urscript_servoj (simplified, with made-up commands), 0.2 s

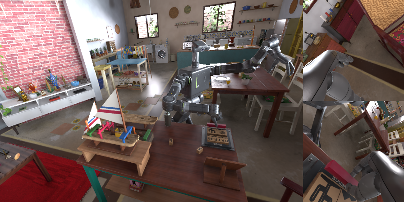R joints 74 61 -83 102 122 -69 -100, 389 -201 1001, 21 20 -96, -60 80 4, 7, tips 15 31 124, 16 61 125, 6 45 62, -10 42 56, -22 41 51. L joints 97 27 -46 74 55 -108 31, 568 207 1343, 0 0 -100, -100 0 0, 96, tips 15 12 123, 21 -106 124, 4 -106 125, -13 -107 122, -28 -104 102. Torso joints 386. Base. Camera 891 -1081 1710, -76 47 -45, 56 82 -10
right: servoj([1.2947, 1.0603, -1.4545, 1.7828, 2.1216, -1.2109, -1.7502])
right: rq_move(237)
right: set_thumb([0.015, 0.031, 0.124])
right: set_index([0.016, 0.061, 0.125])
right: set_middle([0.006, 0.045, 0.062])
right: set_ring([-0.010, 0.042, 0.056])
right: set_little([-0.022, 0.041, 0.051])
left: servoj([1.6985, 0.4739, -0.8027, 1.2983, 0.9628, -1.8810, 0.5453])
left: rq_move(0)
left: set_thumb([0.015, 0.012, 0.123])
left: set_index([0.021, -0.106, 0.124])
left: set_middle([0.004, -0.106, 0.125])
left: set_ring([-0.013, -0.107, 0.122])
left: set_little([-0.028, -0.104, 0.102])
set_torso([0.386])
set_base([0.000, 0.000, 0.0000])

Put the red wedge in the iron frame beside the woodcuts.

right: servoj([1.2693, 1.0482, -1.4510, 1.7442, 2.1476, -1.2107, -1.7788])
right: rq_move(255)
right: set_thumb([0.016, 0.042, 0.121])
right: set_index([0.018, 0.051, 0.122])
right: set_middle([0.006, 0.044, 0.063])
right: set_ring([-0.010, 0.042, 0.057])
right: set_little([-0.021, 0.041, 0.052])
set_base([0.000, 0.000, -0.0001])
